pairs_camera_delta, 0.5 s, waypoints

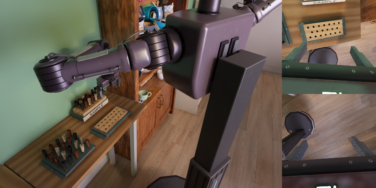R 607 -359 1154, -1 83 56, 79 -34 51, 110. L -167 -19 1023, -5 60 80, 68 -56 47, 110. Base. Camera 839, 1 -83 -56

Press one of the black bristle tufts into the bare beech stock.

R: position x=+0 y=+0 z=+0 rotation rx=-0.1 ry=+0.0 rz=+0.0 | L: position x=-16 y=+19 z=-22 rotation rx=-0.1 ry=-4.6 rz=+2.2 | base forward=+0 left=+0 turn_left=+0.0
